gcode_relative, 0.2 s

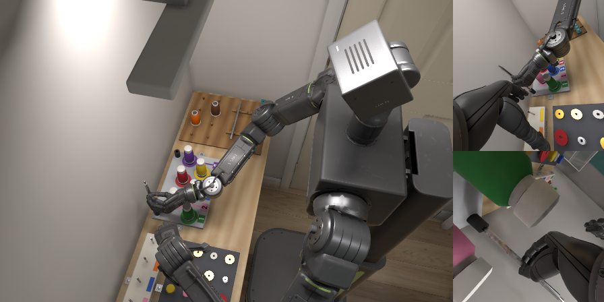R 582 44 145, 98 -18 -7, 18 98 -8, 7, tips 12 28 105, 17 48 105, 3 48 105, -10 46 102, -24 44 92. L 452 189 196, 0 0 -100, -57 82 0, 81, tips 13 10 103, 18 -89 104, 3 -89 105, -11 -90 102, -24 -88 86. Base. Camera 236 504 1201, 12 -54 -83, -98 -21 0

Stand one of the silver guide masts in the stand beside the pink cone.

T1 G91 G1 X-0.1 Y-0.6 Z0.3 A0.0 B0.0 C0.0 S0.0
